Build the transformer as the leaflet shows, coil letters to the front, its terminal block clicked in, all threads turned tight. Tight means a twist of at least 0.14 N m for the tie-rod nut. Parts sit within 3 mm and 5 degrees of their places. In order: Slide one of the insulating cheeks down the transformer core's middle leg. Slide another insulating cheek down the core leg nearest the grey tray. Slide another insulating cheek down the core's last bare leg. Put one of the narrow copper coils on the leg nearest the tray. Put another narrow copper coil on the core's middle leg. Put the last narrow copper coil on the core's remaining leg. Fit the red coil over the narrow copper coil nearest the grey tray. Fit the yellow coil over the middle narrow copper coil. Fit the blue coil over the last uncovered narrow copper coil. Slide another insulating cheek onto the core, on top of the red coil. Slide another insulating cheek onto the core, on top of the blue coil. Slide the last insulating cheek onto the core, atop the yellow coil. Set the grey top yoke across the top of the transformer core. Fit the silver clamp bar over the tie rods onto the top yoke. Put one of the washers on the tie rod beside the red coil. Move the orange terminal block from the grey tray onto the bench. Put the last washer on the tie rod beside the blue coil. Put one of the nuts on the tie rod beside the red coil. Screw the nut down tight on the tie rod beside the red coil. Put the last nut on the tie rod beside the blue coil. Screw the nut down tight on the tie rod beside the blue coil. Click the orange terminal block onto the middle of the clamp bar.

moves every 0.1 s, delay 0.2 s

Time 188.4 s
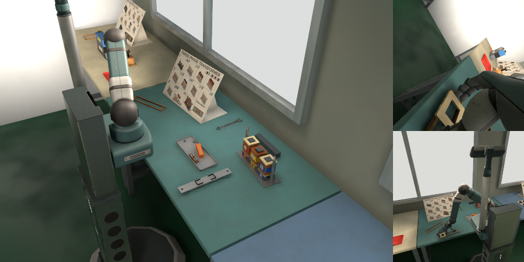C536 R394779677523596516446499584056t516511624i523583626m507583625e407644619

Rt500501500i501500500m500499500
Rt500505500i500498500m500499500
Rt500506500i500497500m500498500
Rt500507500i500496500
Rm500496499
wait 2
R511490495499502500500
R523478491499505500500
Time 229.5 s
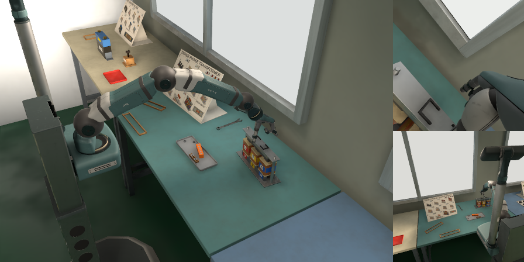C536 R570742572506599485592500540072t515488623i515606624m506544574e463652548

R444512502509510502500
R442520502510511502500
R442525503511511502500
R443528503510511502500
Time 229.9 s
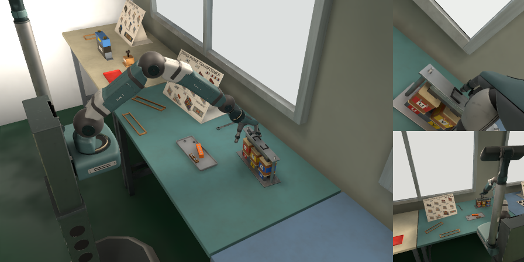C536 R547746573504600498596496526072t515488623i515607623m506544574e452638548

R438536502510510504500i501486507
R445534503510509504500
R446531503509509504500i500499500
R446529503509508503500
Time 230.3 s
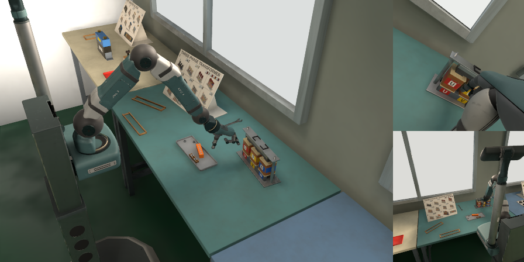C536 R526757574504599511599495512072t515488623i515605624m506544574e448634548

R449528503508507502500
R457526503506504502500
R465524503504502501500t500512502i500488502
R474520502502500501500t500517500i500481497
